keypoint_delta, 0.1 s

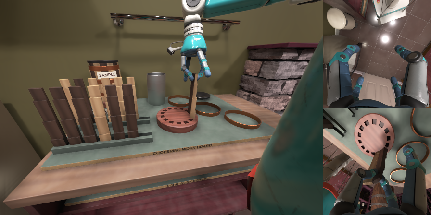R 112 71 388, 7 97 -24, 98 -3 19, 1, tips 0 -6 121, 76 0 121, 0 9 121, -85 0 118. L -420 -25 -187, 0 100 1, 96 0 -28, 102, tips 0 58 123, 58 0 123, 0 -58 123, -58 0 123. Base. Head -46 26. Camera 256, 0 43 90, 100 0 0

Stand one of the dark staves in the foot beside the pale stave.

R501504502506499498497499497t500510493i500500500m500483490r500500500 L500499502505501498496501501t500500500i500500501m500500501r500500501 B500500500
